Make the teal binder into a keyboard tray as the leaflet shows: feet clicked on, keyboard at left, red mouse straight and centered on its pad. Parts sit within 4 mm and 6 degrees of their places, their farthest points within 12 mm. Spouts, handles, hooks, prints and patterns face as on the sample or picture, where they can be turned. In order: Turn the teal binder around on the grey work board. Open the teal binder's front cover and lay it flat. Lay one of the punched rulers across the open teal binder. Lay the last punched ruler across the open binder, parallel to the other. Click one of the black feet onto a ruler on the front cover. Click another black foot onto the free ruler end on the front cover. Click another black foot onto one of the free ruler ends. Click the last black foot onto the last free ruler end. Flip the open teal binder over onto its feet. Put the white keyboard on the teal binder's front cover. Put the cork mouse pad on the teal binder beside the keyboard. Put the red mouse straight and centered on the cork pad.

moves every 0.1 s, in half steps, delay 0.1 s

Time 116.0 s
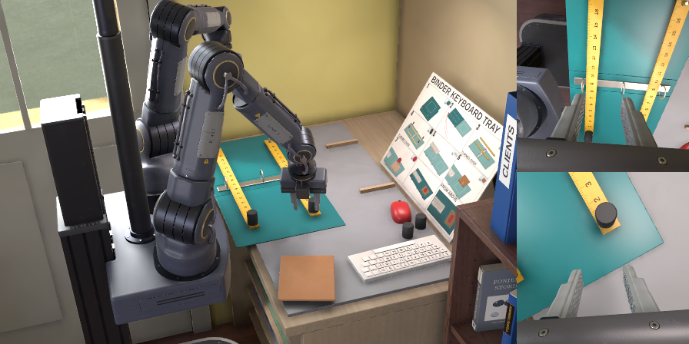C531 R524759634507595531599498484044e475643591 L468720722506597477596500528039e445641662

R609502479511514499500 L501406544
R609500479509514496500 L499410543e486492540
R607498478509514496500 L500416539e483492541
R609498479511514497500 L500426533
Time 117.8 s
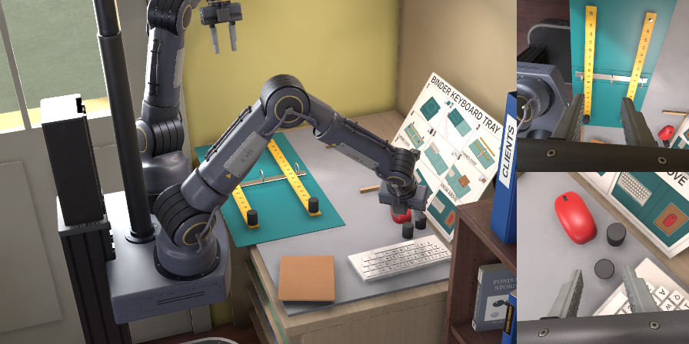C531 R583761622520587545591500459044e509662588 L469690736506597477596500528039e441639675

R506542510
R504546509
R502540509501500498500
R502530507
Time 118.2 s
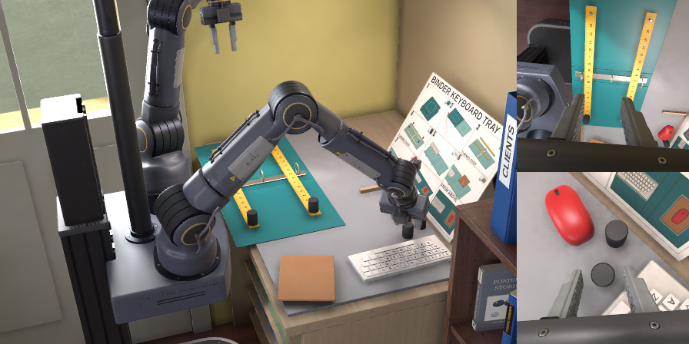C531 R584769624520587546591500459044e513667590 L469690736506597477596500528039e441639675

R501524504
R501512504
hold
hold
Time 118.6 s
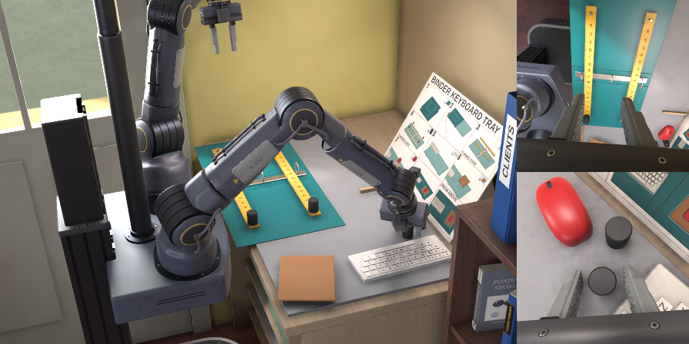C531 R585775626521586546591500459044e516670590 L469690736506597477596500528039e441639675

hold
R499498498500500500460
R499498498500500500460
R499498498500500500460
R498498499
R498498499500500500460
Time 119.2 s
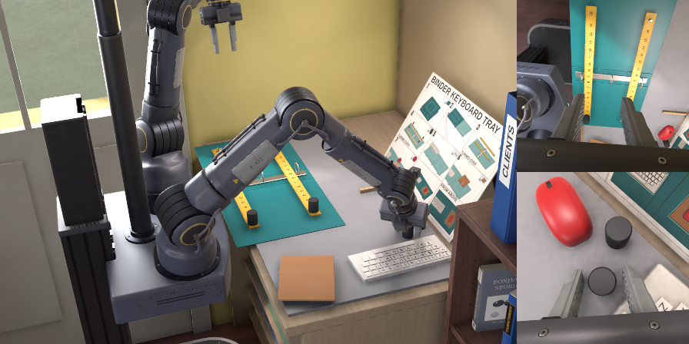C531 R585775625521586546591500459035e516670590 L469690736506597477596500528039e441639675

R498498499500500500472
hold
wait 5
R498488499
R498476499
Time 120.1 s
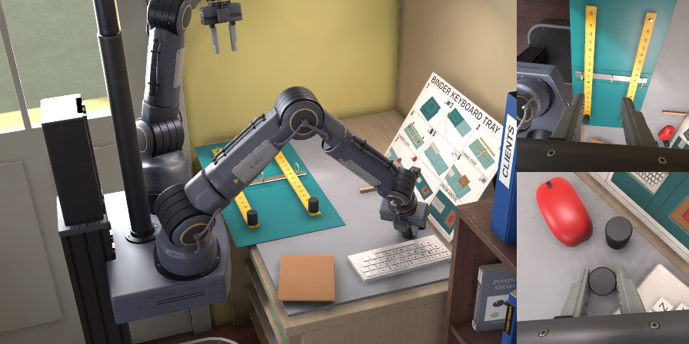C531 R585774625521587546591500459027e516670590 L469690736506597477596500528039e441639675

R498454499
R495438505
R478436529500498500500
R458448557500494500500
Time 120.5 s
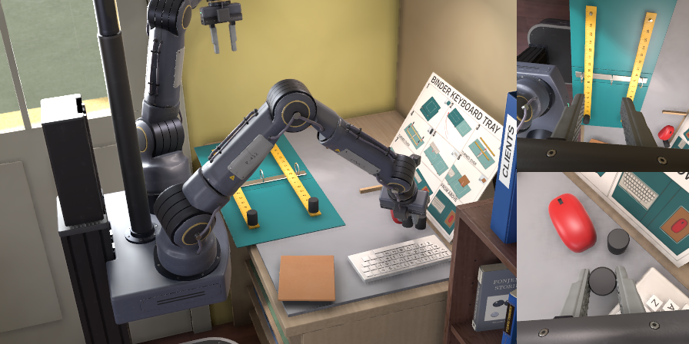C531 R584764627521586546591500459027e512665590 L469690736506597477596500528039e441639675

R445470577500492500500
R438488587500490500500
R438498589500490500500
R436498589502492501500
